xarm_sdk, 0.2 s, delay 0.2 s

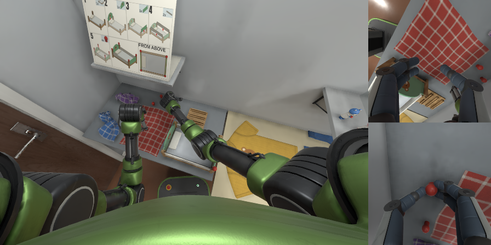R 684 58 28, 21 -1 -98, -98 4 -21, 14, tips 0 -15 144, 12 17 146, -12 16 146. L 463 208 171, 0 0 -100, 98 21 0, 42, tips 0 30 145, 12 -29 147, -12 -29 147. Base. Camera 98 -2 844, 47 -3 -88, -6 -100 0
right.set_servo_cartesian([684.1, 58.1, 28.0, -168.1, -0.2, -92.6])
right.set_gripper_position(92)
right.move_thumb(0.0, -14.6, 143.6)
right.move_index(11.5, 16.6, 146.2)
right.move_middle(-11.5, 15.7, 146.3)
left.set_servo_cartesian([463.3, 208.4, 170.9, -179.8, 0.1, 102.4])
left.set_gripper_position(282)
left.move_thumb(0.0, 30.2, 145.2)
left.move_index(11.5, -28.7, 146.6)
left.move_middle(-11.5, -28.8, 146.6)
base.move(0.0, 0.0, 0.0)

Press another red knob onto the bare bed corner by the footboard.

right.set_servo_cartesian([656.4, 23.3, 59.2, -168.1, -0.2, -93.2])
right.set_gripper_position(0)
right.move_thumb(0.0, 16.4, 125.6)
right.move_index(11.5, -11.4, 132.1)
right.move_middle(-11.5, -15.4, 130.3)
left.set_servo_cartesian([463.3, 208.2, 171.0, -179.8, 0.0, 102.4])
left.move_index(11.5, -28.9, 146.6)
left.move_middle(-11.5, -28.9, 146.5)
